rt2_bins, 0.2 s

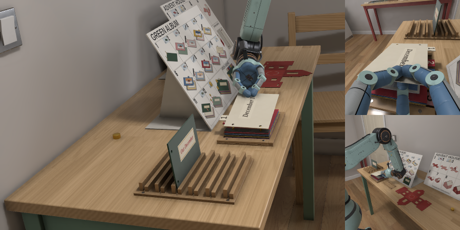R 388 245 70, -24 94 -24, 82 6 -57, 0, tips 0 -7 146, 6 2 146, -7 5 146. Base. Camera 107 1459 503, 36 -86 -35, -93 -35 -11

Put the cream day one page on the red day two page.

0 128 128 127 128 128 128 216 128 128 128 128 128 128 128 128 128 128 128 128
